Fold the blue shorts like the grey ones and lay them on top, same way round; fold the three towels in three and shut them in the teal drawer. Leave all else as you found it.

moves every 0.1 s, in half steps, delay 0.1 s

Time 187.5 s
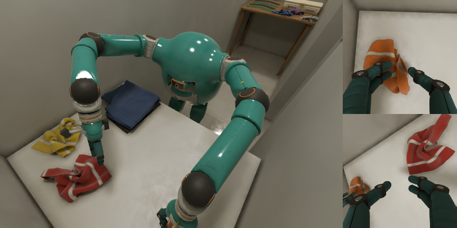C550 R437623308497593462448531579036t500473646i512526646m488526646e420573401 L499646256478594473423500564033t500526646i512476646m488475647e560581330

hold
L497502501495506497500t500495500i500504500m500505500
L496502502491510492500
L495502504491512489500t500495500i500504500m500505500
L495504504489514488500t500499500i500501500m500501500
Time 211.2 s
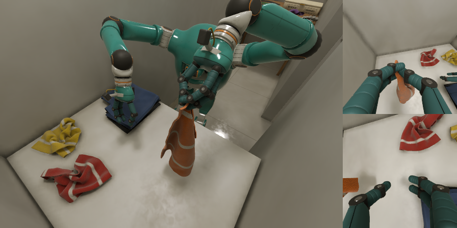C550 R454623348497589455420525554039t500471646i512527646m488528646e430572444 L506562312450562440431514571000t500505644i512502644m488492647e602554370

R514496512492494504500 L503500499507484507500
R515498513491492506500 L503498499505484506500
R515496513491492506500 L502498501508484506500
R518496512489492505500 L502498501508484506500
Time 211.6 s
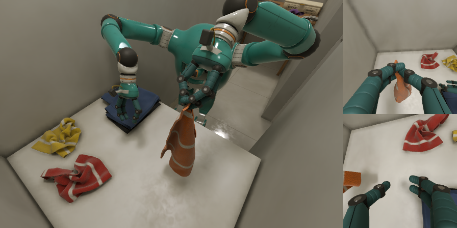C550 R457622350496586449416525548040t500471646i512528646m488528646e428571447 L507562312454563437423506563000t500505644i512502644m488492647e600553370

R518498512489494505500 L502500501508484506500
R518498512492494504500 L503500499510484507500
R520498514491492506500 L503500499509484508500
R520496514489492505500 L503500499507482507500
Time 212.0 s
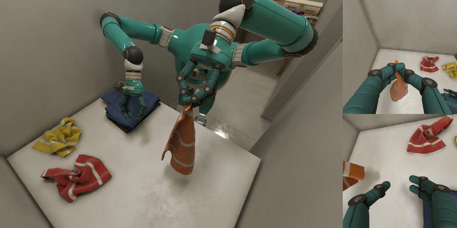C550 R461622353495581442413525542040t500471646i512528646m488528646e426570450 L508562312458565437416498553000t500505644i512502644m488492647e598552371

R521498512489492505500 L502500501508482506500
R521498512489492505500 L502498501510482507500
R523498513488492507500 L503498499510480507500
R524498511488492507500 L503498499510480507500
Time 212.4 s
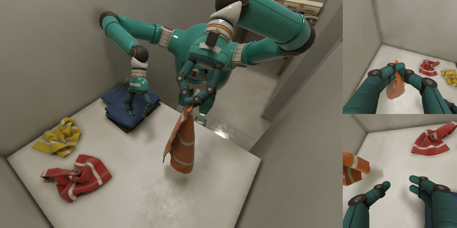C550 R465621356495576435409524535040t500471646i512528646m488528646e425570453 L508562312464567435409490541000t500505644i512502644m488492647e595551371

R524498511491490506500e500494507 L502500501509482508500
R524498511491490506500e499492509 L503500502509482508500
R524498511488492507500 L504498501510480507500
R524498511488492507500 L503498499512480508500
